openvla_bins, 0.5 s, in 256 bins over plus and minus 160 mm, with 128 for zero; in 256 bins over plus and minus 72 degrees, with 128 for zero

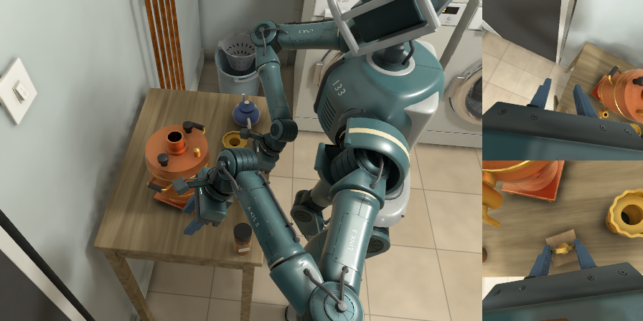R 20 34 1271, -47 56 68, -4 -79 62, 44. L -113 129 890, -51 58 63, -12 -78 62, 44. Base. Camera 1074, 2 -62 -79

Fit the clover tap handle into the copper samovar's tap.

125 94 73 128 134 135 87 128 128 128 128 128 128 102 128 128 128
